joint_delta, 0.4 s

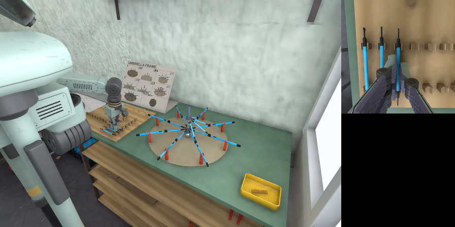R joints -90 105 88 140 87 88 41, 521 157 32, 0 21 -98, 100 1 0, 3. Torso joints 598. Base. Camera 25 -530 562, 73 48 -50, 54 -84 -1

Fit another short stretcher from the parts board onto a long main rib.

R504512461493461511501497 B500500500
